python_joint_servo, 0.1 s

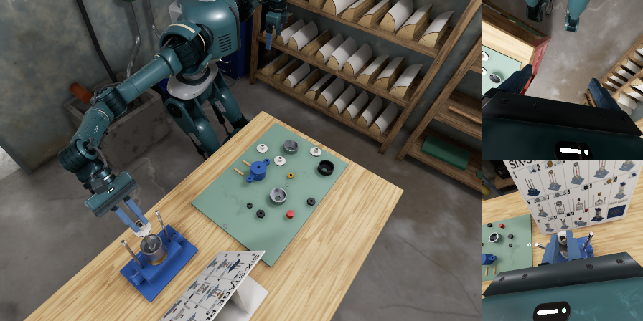R joints 112 112 -82 62 -82 73 -39, 258 -803 263, 72 -18 -67, -25 -97 0, 16. L joints 110 36 -77 130 -62 98 -82, 271 98 273, 0 0 -100, 0 100 0, 110. Torso joints 383. Base. Camera 599 -1000 937, -23 56 -79, 91 41 2
right.servo_j([1.962, 1.954, -1.434, 1.086, -1.430, 1.273, -0.680])
right.gripper.move(0.016)
left.servo_j([1.916, 0.620, -1.342, 2.268, -1.075, 1.705, -1.426])
left.gripper.move(0.110)
torso.move(0.383)
base.move(0.000, 0.000, 0.000)

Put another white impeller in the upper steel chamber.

right.servo_j([1.969, 1.973, -1.477, 1.099, -1.411, 1.240, -0.692])
right.gripper.move(0.014)
